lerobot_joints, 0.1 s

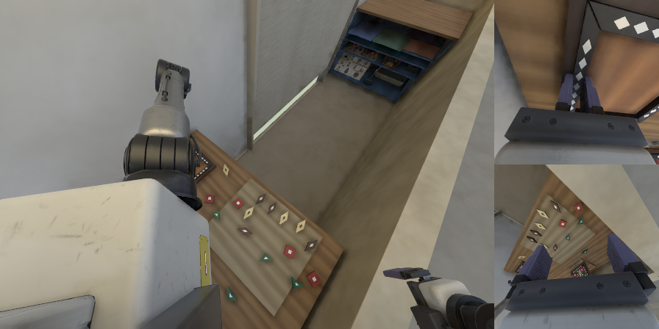R joints 84 29 -79 107 88 -99 78, 480 -80 1244, 0 0 -100, 0 -100 0, 94. L joints -19 81 -98 86 -81 -28 29, -140 607 851, 0 0 -100, 61 -79 0, 16. Torso joints 538. Base. Camera 170 63 1668, 8 46 -88, 99 -16 0
{"right_j1.pos": 84.3, "right_j2.pos": 28.9, "right_j3.pos": -79.3, "right_j4.pos": 107.4, "right_j5.pos": 87.6, "right_j6.pos": -99.1, "right_j7.pos": 77.9, "right_grip.pos": 100, "left_j1.pos": -18.8, "left_j2.pos": 81.4, "left_j3.pos": -98.4, "left_j4.pos": 85.7, "left_j5.pos": -80.8, "left_j6.pos": -27.7, "left_j7.pos": 28.5, "left_grip.pos": 17, "t1.pos": 537.7, "forward.pos": 0.0, "left.pos": 0.0, "turn_left.pos": 0.0}

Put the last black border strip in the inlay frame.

{"right_j1.pos": 84.3, "right_j2.pos": 28.9, "right_j3.pos": -79.3, "right_j4.pos": 107.4, "right_j5.pos": 87.6, "right_j6.pos": -99.1, "right_j7.pos": 77.9, "right_grip.pos": 100, "left_j1.pos": -18.7, "left_j2.pos": 81.5, "left_j3.pos": -98.4, "left_j4.pos": 85.6, "left_j5.pos": -80.8, "left_j6.pos": -27.4, "left_j7.pos": 28.5, "left_grip.pos": 33, "t1.pos": 537.7, "forward.pos": 0.1, "left.pos": -0.3, "turn_left.pos": 0.0}
